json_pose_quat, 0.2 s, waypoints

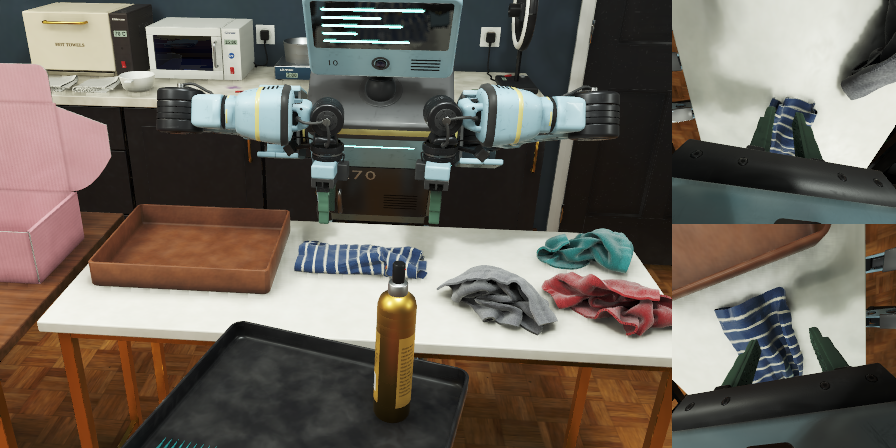R 377 -100 891, 4 0 -100, -100 7 -4, 65. L 418 127 913, 5 -1 -100, 99 -10 5, 25. Base. Camera 1674 38 1477, -90 -8 -43, -9 100 1
{"right": {"position": [0.377, -0.100, 0.891], "rotation": [0.014, -0.681, 0.732, -0.012], "gripper": 0.065}, "left": {"position": [0.418, 0.127, 0.913], "rotation": [0.018, 0.740, 0.672, 0.014], "gripper": 0.025}, "base": [0.000, 0.000, 0.000]}

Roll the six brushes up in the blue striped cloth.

{"right": {"position": [0.423, -0.068, 0.907], "rotation": [0.013, -0.682, 0.731, -0.010], "gripper": 0.092}, "left": {"position": [0.427, 0.144, 0.923], "rotation": [-0.001, 0.740, 0.672, 0.001]}}
